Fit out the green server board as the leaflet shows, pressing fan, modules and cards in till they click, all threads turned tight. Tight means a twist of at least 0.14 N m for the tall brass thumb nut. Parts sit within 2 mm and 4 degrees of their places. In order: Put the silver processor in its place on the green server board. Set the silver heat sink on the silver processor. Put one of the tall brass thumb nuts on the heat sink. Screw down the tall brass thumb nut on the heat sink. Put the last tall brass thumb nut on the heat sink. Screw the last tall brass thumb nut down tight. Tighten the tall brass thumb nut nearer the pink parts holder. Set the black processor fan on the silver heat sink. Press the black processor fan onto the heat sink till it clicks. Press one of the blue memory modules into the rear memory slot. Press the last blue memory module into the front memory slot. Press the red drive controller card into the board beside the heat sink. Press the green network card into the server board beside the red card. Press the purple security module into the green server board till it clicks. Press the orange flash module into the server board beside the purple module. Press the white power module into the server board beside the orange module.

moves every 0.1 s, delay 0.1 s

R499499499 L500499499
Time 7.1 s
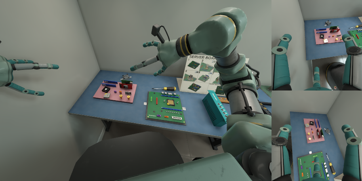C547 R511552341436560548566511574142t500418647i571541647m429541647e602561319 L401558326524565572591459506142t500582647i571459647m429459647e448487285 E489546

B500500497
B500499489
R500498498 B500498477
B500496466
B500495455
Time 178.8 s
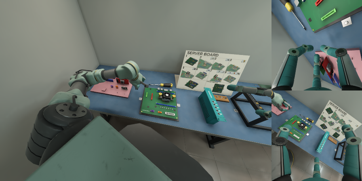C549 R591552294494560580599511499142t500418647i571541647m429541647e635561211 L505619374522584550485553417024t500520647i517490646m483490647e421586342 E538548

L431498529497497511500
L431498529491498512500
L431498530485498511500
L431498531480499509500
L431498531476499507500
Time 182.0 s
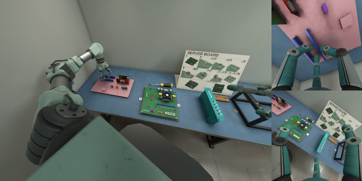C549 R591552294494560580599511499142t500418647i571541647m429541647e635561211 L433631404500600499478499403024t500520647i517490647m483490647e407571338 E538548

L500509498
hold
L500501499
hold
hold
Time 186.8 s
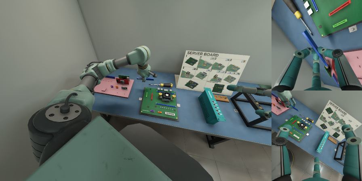C549 R591552294494560580599511499142t500418647i571541647m429541647e635561211 L520612379518593531482534408000t500510645i504495645m495495645e440580351 E538548

L576497478482501507500e590484505
L574501479482501509500e592482498
L570506480484500510500e591486489
L556519483487500509500
L541530487491500507500
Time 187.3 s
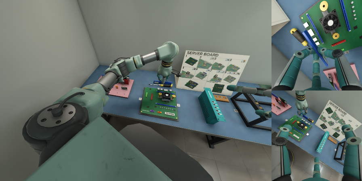C549 R591552294494560580599511499142t500418647i571541647m429541647e634560211 L550614370507600507479508402000t500510645i504495645m495495645e476575353 E538548

L523536492494500505500
L510534496
L502527499
L499519499
L498510500500500500500
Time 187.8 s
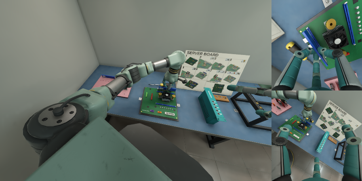C549 R591552294494560580599511499142t500418647i571541647m429541647e634560211 L559627367501600499479499402000t500510645i504495645m495495645e492579347 E538548

hold
hold
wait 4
L497499499
hold
hold
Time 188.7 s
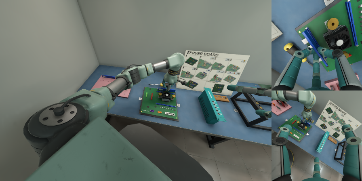C549 R591552294494560580599511499142t500418647i571541647m429541647e634560211 L559629368501600499479499402000t500510645i504495645m495495645e492581346 E538548

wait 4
L498499499
L498500499501501500500
L498502499
L498503499
L498504499
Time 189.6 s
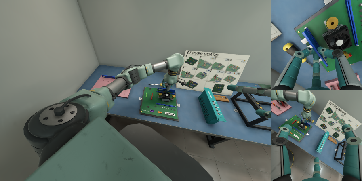C549 R591552294494560580599511499142t500418647i571541647m429541647e634560211 L558630367501600500478500402000t500510645i504495645m495495645e491582346 E538548

L499504499
L499504499
L499504499
L499505499
L499505499
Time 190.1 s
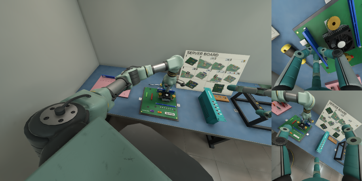C549 R591552294494560580599511499142t500418647i571541647m429541647e634560211 L558633367500600500478500402000t500510645i504495645m495495645e491583346 E538548

hold
Lm537523457
hold
L498503499500500500500
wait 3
L498506499
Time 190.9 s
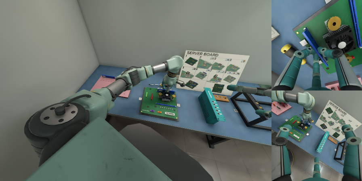C549 R591552294494560580599511499142t500418647i571541647m429541647e634561211 L559633368501600501478501402000t500510645i504495645m495495645e491584346 E538548

L498508499
L498511499
L497513499
L497516499
L497518499
L497521499
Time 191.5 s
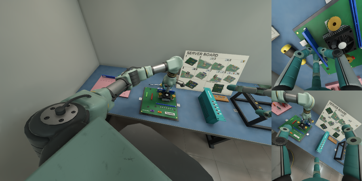C549 R591552295494560580599511499142t500418647i571541647m429541647e635561212 L559633368502600501478501402000t500510645i504495645m495495644e492584346 E538548

L497523499
hold
hold
hold
L497515499
